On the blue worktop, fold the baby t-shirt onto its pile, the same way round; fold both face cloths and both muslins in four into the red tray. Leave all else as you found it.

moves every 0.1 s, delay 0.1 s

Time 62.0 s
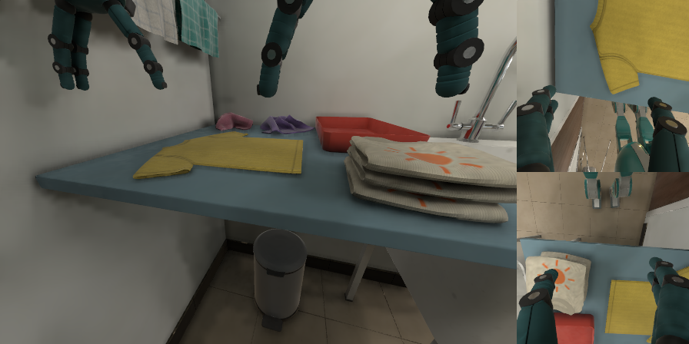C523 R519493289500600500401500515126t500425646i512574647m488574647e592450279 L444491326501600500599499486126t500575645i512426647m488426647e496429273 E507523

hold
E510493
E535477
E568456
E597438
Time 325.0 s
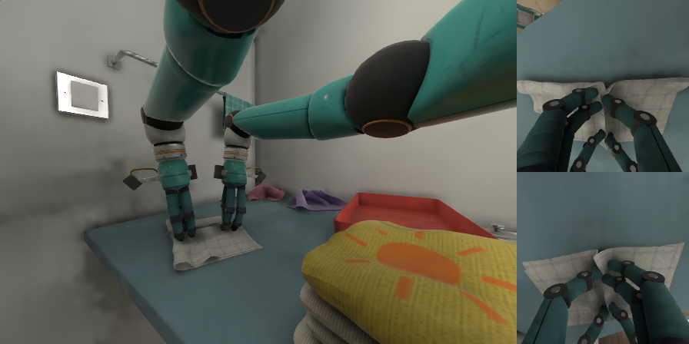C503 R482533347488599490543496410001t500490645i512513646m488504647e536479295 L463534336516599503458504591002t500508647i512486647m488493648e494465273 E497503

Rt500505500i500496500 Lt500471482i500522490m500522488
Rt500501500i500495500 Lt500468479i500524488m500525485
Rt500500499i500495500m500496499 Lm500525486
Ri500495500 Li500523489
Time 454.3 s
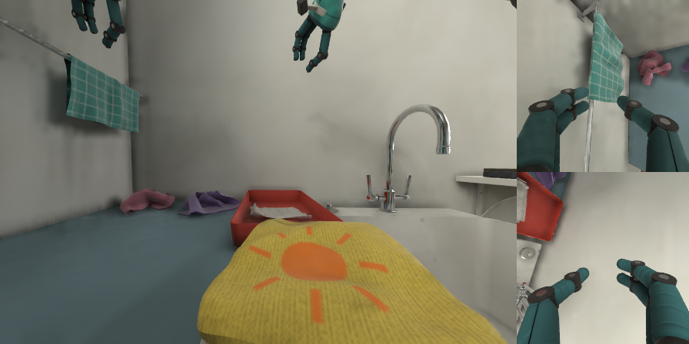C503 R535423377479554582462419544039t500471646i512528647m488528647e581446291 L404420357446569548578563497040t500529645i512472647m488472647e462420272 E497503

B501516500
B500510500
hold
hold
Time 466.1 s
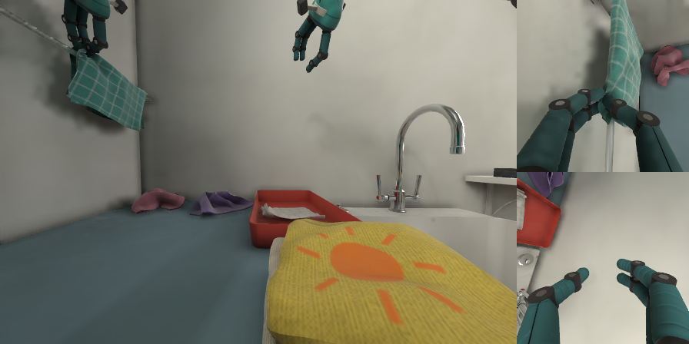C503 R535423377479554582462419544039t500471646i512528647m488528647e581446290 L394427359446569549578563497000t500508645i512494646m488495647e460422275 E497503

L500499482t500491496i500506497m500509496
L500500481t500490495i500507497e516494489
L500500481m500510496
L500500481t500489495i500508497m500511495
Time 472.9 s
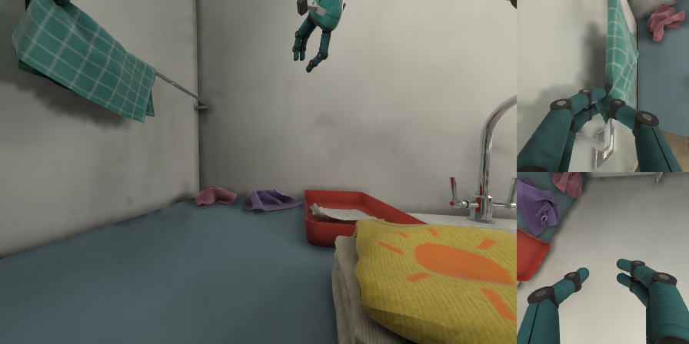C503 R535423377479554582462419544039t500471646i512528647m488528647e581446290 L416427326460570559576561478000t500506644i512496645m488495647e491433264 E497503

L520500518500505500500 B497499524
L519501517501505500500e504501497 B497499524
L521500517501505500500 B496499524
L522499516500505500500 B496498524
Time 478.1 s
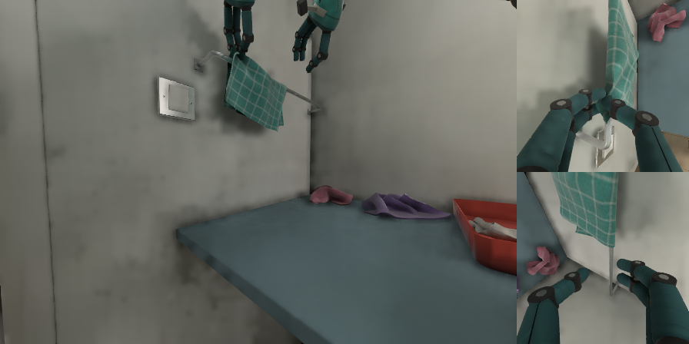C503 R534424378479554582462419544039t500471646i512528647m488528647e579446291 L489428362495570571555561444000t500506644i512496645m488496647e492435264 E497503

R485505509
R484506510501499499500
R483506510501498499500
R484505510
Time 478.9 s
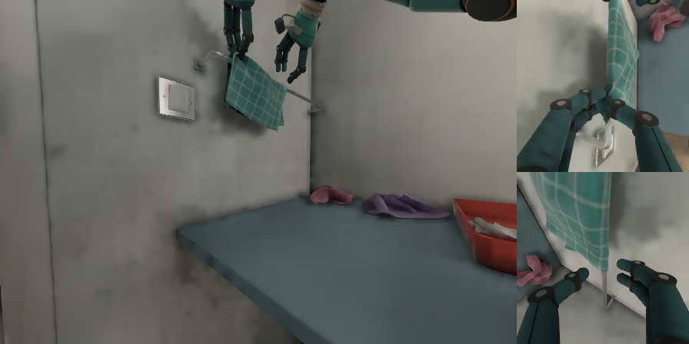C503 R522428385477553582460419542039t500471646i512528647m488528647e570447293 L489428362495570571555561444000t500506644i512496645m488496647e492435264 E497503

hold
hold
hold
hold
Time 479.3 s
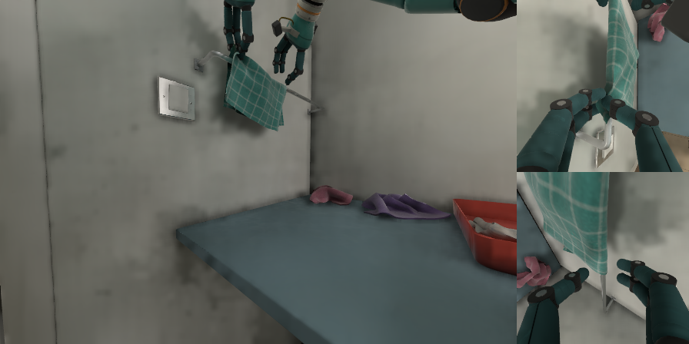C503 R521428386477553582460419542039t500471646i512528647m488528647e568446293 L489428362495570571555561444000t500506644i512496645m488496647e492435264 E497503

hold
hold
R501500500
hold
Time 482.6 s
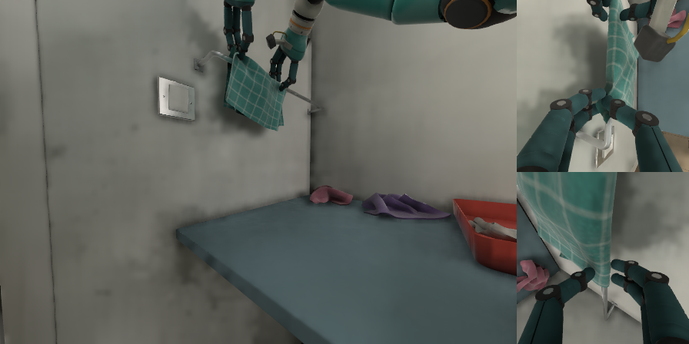C503 R518433391477553582460419542019t500481646i512518647m488517647e565448294 L489428362495570571555561444000t500506644i512496645m488496647e492435264 E497503

Rt500505500i500495500m500494500
Rt500505500i500495500m500494500
Rt500505500i500494500m500494500
R500501500t500505500i500493499m500493499
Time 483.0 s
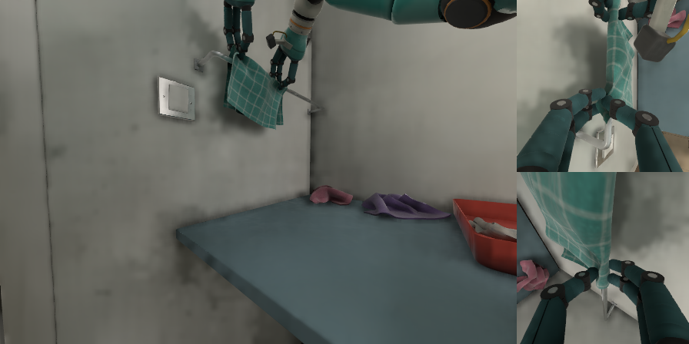C503 R518433391477553582460419542011t500486646i512515648m488513648e565448294 L489428362495570571555561444000t500506644i512496645m488496647e492435264 E497503

Rt500506500i500493499m500492499
Rt500502499i500494498m500494498
Rt500506497i500493497m500493497
Rt500510496i500490496m500490496
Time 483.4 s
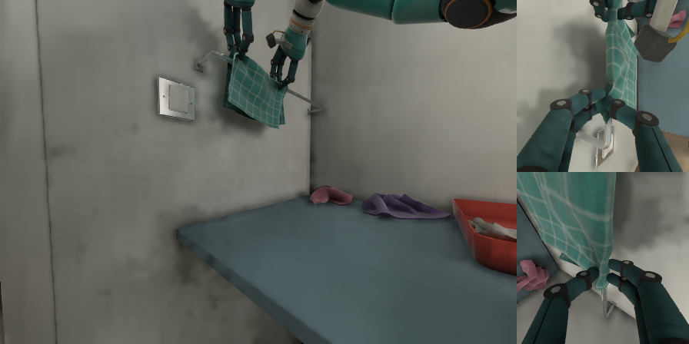C503 R518433391477553582460418541010t500486647i512514648m488512648e565448294 L489428362495570571555561444000t500506644i512496645m488496647e492435264 E497503

Rt500513495i500488495m500488495
Ri500488496
hold
hold
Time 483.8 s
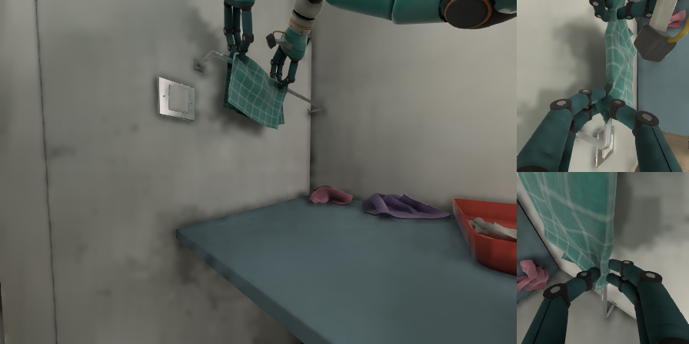C503 R518433391477553582460418542008t500488646i512514648m488512648e565448294 L489428362495570571555561444000t500506644i512496645m488496647e492435264 E497503

hold
hold
hold
hold
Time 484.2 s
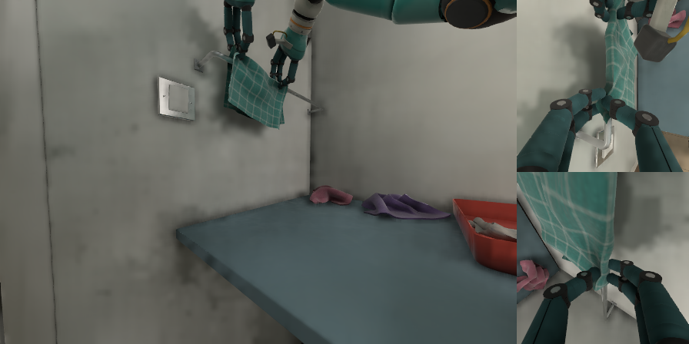C503 R518433391477553582460418542008t500488646i512514648m488512648e565448294 L489428362495570571555561444000t500506644i512496645m488496647e492435264 E497503

hold
hold
hold
hold
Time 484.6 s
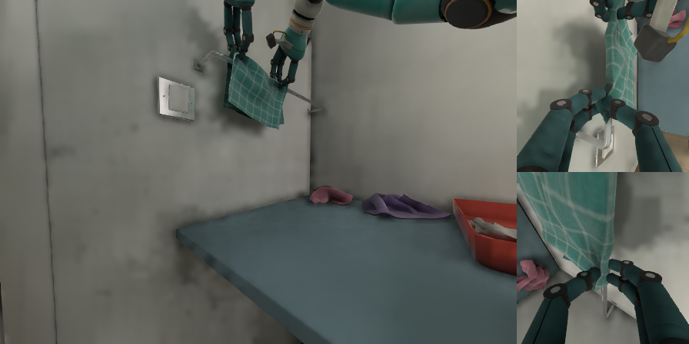C503 R518433391477553582460418542008t500488646i512514648m488512648e565448294 L489428362495570571555561444000t500506644i512496645m488496647e492435264 E497503

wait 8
R500501500t500517492i500483493m500483493
Rt500525486i500477489m500477489 L501500500t500475485i500519490m500522488
R501500500t500527485i500475488m500475488 L501500499t500476485
R500501500t500524487m500478489 L501500499i500518490m500521488
R499503501t500516491i500479490m500484492 L500501500
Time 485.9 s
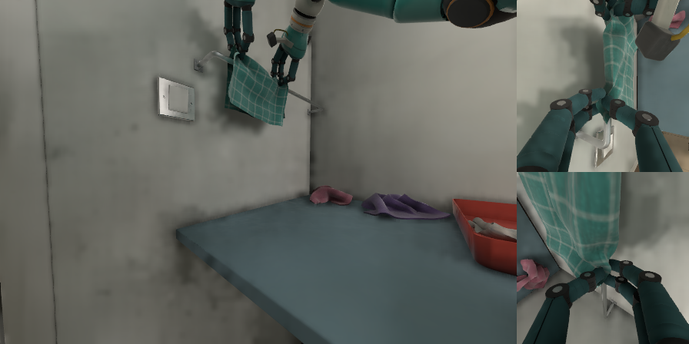C503 R518432390477553582460418541000t500496642i512512647m488506646e565448294 L489428362495570571555561444000t500506644i512496645m488495647e492435264 E497503

R499502501t500512494i500482492m500487494
R500502500t500508497i500486495m500490496 L501500500t500477486i500518491m500521489
R500501500t500504499i500489496m500493497 L501499499
R501501500t500500501i500493498m500496499 L501500499
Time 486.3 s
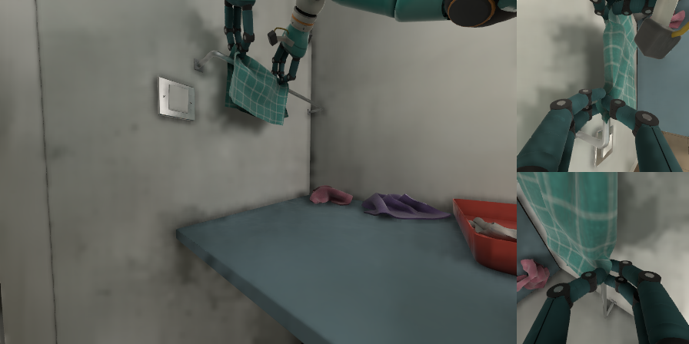C503 R519431390477553582460418541000t500496643i512512647m488507646e566448294 L490428362495570571555561444000t500506644i512495645m488495647e493435263 E497503

R501501500 L501500499
R502501499
R502500499t500502499i500491497m500495498 L501500499
R502500499t500503498m500494497 L501500499i500517491
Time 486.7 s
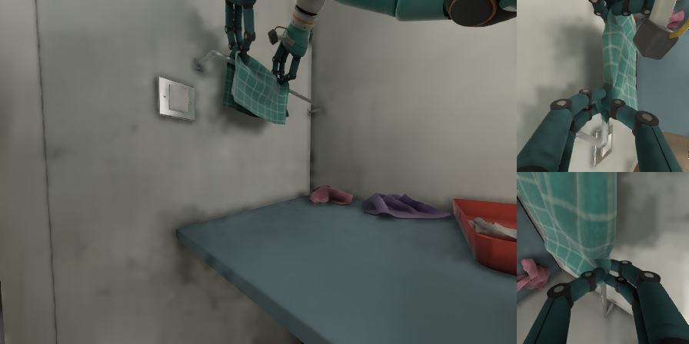C503 R519431389477553582460418542000t500495644i512512648m488507647e566448294 L490428361495570571555561444000t500506644i512496645m488496647e493435263 E497503

R502499499t500504498i500490496m500493497 L501500499
R502499499t500505498i500490496 L501500499
R502499499t500506498i500490496m500492497
R501499498t500507497m500491496 L501500500
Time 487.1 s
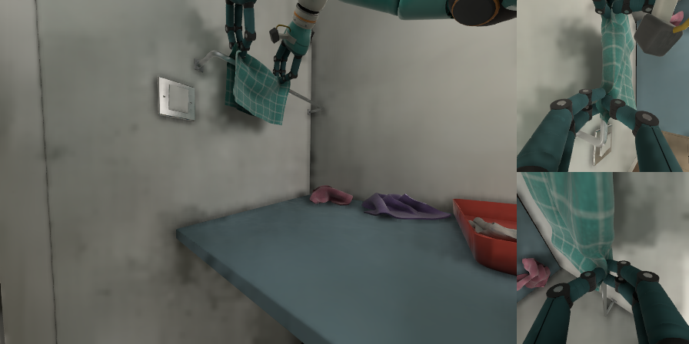C503 R520431389477553582460419542000t500494643i512509647m488507647e567447294 L490428361495570571555561444000t500506644i512496645m488496647e494435263 E497503

R501498498t500508497i500491497 L501500499
R502498498t500508496i500491496m500490495 L501500499
R502498498 L501500499
R501499499t500509496
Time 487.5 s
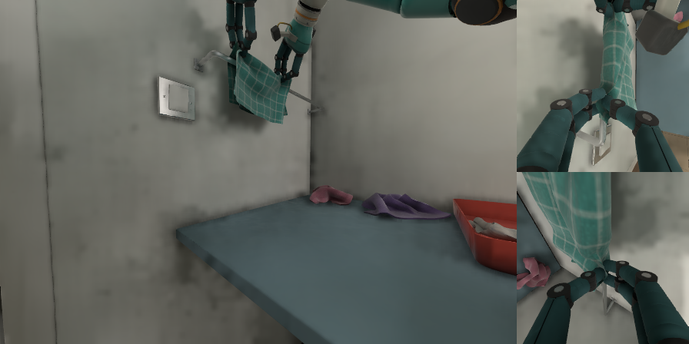C503 R520430388477553582460419542000t500495644i512508647m488507647e568447294 L491427360495570571555561444000t500506644i512496645m488496647e494435262 E497503

hold
hold
hold
hold
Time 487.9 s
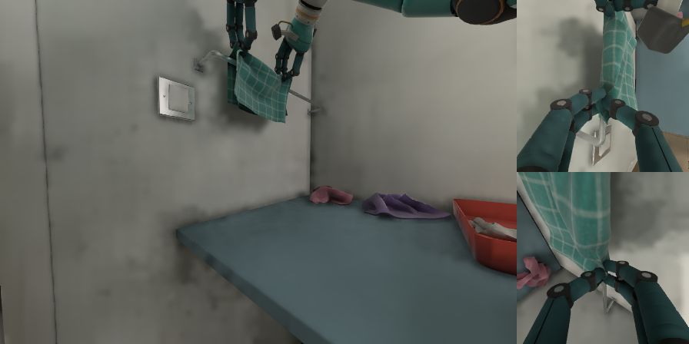C503 R521430387477553582460419542000t500495644i512508646m488506647e568447294 L491427360495570571555561444000t500506644i512496645m488496647e494435262 E497503

hold
hold
hold
hold
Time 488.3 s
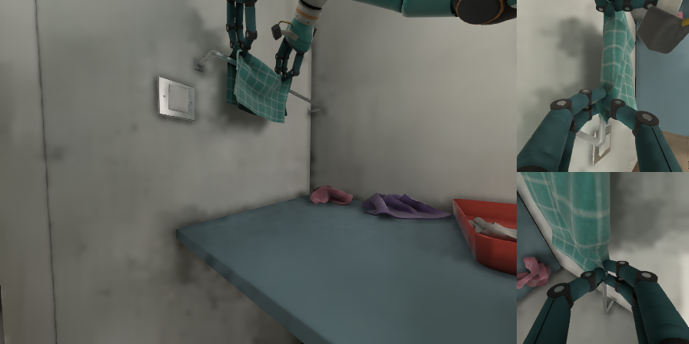C503 R521430387477553582460419542000t500495644i512508646m488506647e568447294 L491427360495570571555561444000t500506644i512496645m488496647e494435262 E497503

hold
hold
hold
hold
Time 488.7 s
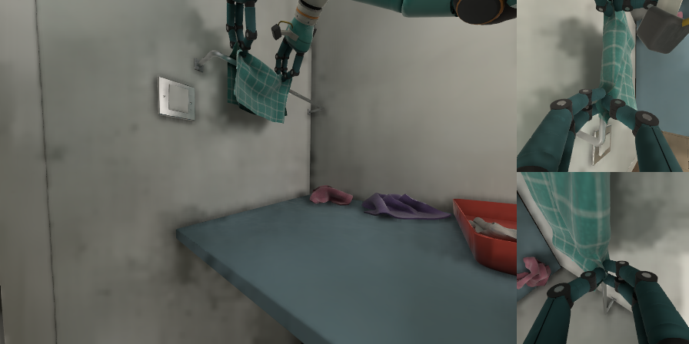C503 R521430387477553582460419542000t500495644i512508646m488506647e568447294 L491427360495570571555561444000t500506644i512496645m488496647e494435262 E497503

hold
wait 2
B497502496
B489508484
B479517468
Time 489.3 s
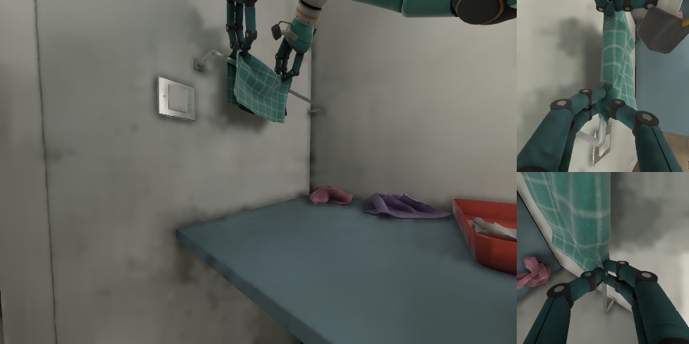C503 R521430388477553582460419542000t500495644i512508646m488506647e568447293 L491428360495570571555561443000t500506644i512496645m488496647e494435262 E497503

B469525454
B463530446
R498498497 B462531444
B465529448
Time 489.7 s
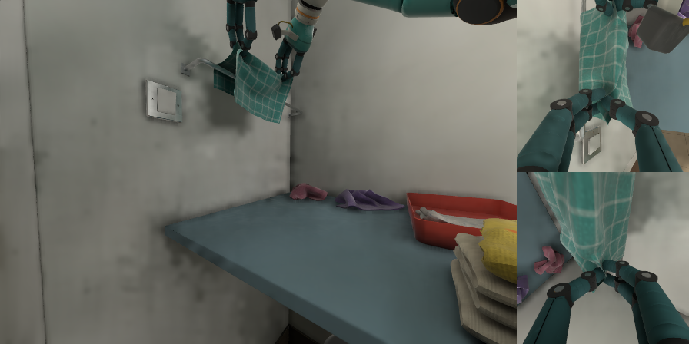C503 R521429387477553582460418541000t500495644i512508646m488506647e568447290 L491427360495570571555561444000t500506644i512496645m488495647e494435260 E497503

B472523458
B482515472
B493507487
B501502493
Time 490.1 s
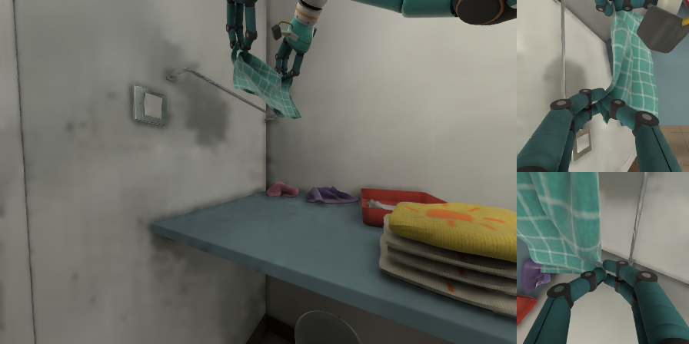C502 R520429387477553582460418541000t500495644i512508646m488506647e568447294 L491427360495570571555561444000t500506644i512496645m488495647e495436263 E497503

B504502485
B505505472
B505508459
B506510449
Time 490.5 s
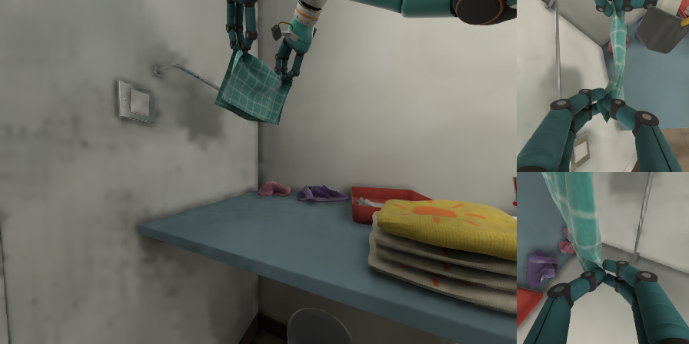C503 R521430388477553582460419542000t500495644i512508646m488506647e567447293 L491428360495570571555561443000t500506644i512496645m488495647e494435262 E497503

B507511441
B509512433
B510514428
B511514425
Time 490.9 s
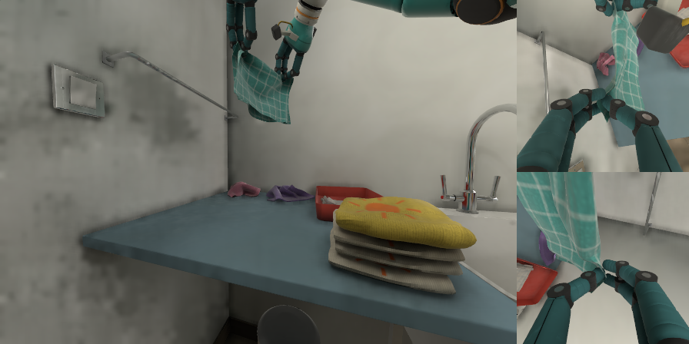C503 R521430388477553582460419542000t500495644i512508646m488506647e569447292 L491428360495570571555561443000t500506644i512496645m488495647e495435263 E497503

B511514423
B511514424
B510514426
B510513430
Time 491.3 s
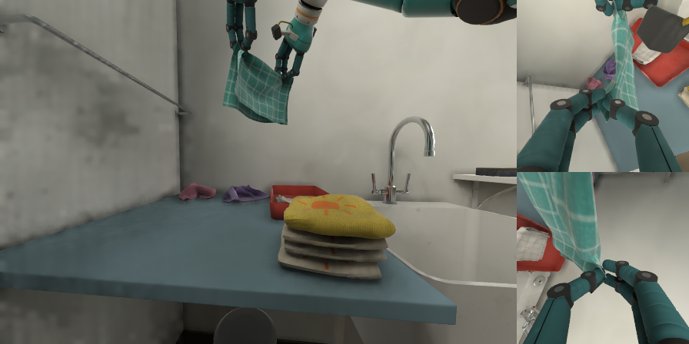C503 R521430388477553582460418542000t500495644i512508646m488506647e568447294 L491428360495570571555561444000t500506644i512496645m488495647e494435262 E497503

B509512436
B508511444
B506509454
B505507464
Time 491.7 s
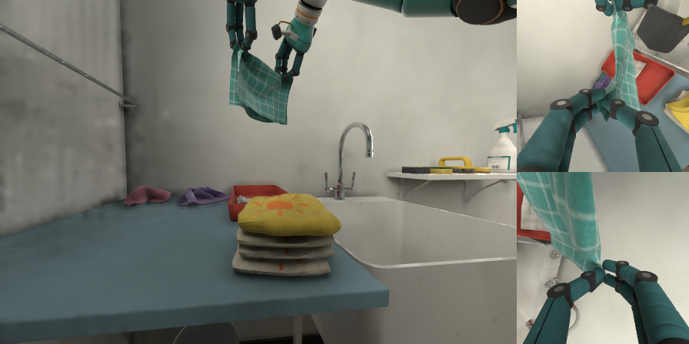C503 R521430388477553582460419542000t500495644i512508646m488506647e568447294 L491428360495570571555561444000t500506644i512496645m488495647e494435262 E497503

B503504476
B501502488
hold
hold
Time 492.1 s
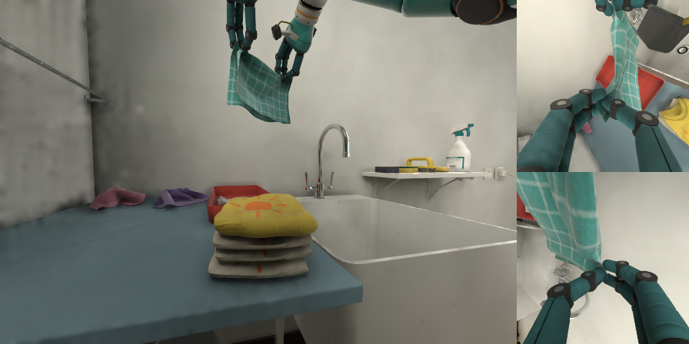C503 R521430388477553582460419542000t500495644i512508646m488506647e568447294 L491428360495570571555561444000t500506644i512496645m488495647e494435262 E497503

hold
hold
hold
hold
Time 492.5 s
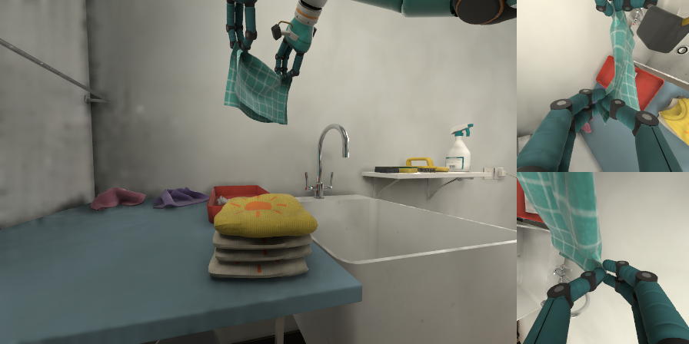C503 R521430388477553582460419542000t500495644i512508646m488506647e568447294 L491428360495570571555561444000t500506644i512496645m488495647e494435262 E497503

hold
hold
hold
hold
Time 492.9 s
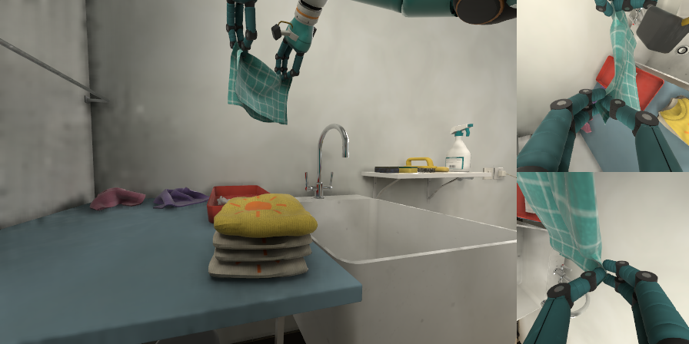C503 R521430388477553582460419542000t500495644i512508646m488506647e568447294 L491428360495570571555561444000t500506644i512496645m488495647e494435262 E497503

hold
hold
hold
hold
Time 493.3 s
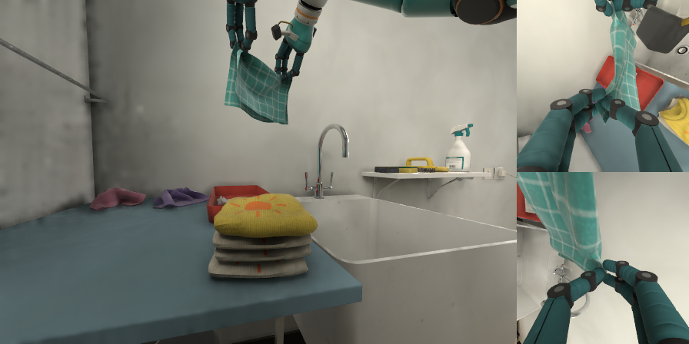C503 R521430388477553582460419542000t500495644i512508646m488506647e568447294 L491428360495570571555561444000t500506644i512496645m488495647e494435262 E497503

hold
hold
hold
Ri500490496 Lt500475484i500518490m500522487
